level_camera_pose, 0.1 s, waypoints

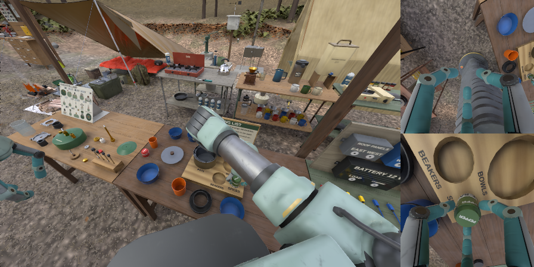R 200 679 371, 0 100 0, 93 0 37, 52, tips 0 -34 146, 29 17 145, -30 17 146. L -402 294 148, 0 100 0, 26 0 96, 40, tips 0 28 147, 24 -14 147, -24 -14 147. Base. Head -15 42. Camera 758, 0 67 74, 100 0 0
R550670343500600500593500537052t500500500i500500500m500500500 L399574287500600500526500596040t500500500i500500500m500500500 B500500500 E500500

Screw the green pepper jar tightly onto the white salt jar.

R550669343500600500583500556055t500498501i502501500m499501500 L400573287500600500527500596040i500499501
